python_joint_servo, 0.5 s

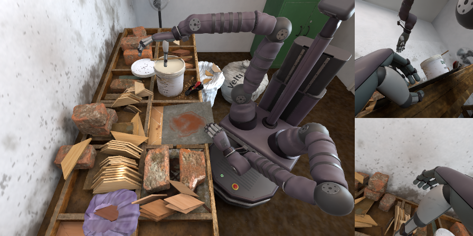R joints 61 -33 17 110 17 25 -8, 371 -558 374, 48 -13 -87, 58 -70 43, 114, tips 15 -24 138, 21 108 141, 4 108 140, -13 109 136, -28 108 120. L joints 18 62 36 142 -88 -52 -6, 292 -208 59, -25 -89 -38, -4 40 -92, 21, tips 14 -21 140, 21 -56 139, 4 -57 140, -13 -58 136, -28 -59 120. Torso joints 354. Camera 845 85 892, -44 -45 -78, -71 71 0
right.servo_j([1.063, -0.578, 0.292, 1.920, 0.304, 0.441, -0.140])
right.gripper.move(0.114)
right.move_thumb(0.015, -0.024, 0.138)
right.move_index(0.021, 0.108, 0.141)
right.move_middle(0.004, 0.108, 0.140)
right.move_ring(-0.013, 0.109, 0.136)
right.move_little(-0.028, 0.108, 0.120)
left.servo_j([0.309, 1.088, 0.623, 2.472, -1.533, -0.916, -0.099])
left.gripper.move(0.021)
left.move_thumb(0.014, -0.021, 0.140)
left.move_index(0.021, -0.056, 0.139)
left.move_middle(0.004, -0.057, 0.140)
left.move_ring(-0.013, -0.058, 0.136)
left.move_little(-0.028, -0.059, 0.120)
torso.move(0.354)

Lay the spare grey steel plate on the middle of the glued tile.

right.move_index(0.021, 0.108, 0.140)
right.move_ring(-0.012, 0.109, 0.136)
right.move_little(-0.028, 0.110, 0.119)
left.servo_j([0.316, 0.961, 0.621, 2.548, -1.579, -0.850, -0.063])
left.gripper.move(0.045)
left.move_thumb(0.015, -0.011, 0.139)
left.move_index(0.020, -0.071, 0.140)
left.move_middle(0.004, -0.072, 0.141)
left.move_ring(-0.013, -0.073, 0.136)
left.move_little(-0.028, -0.075, 0.121)
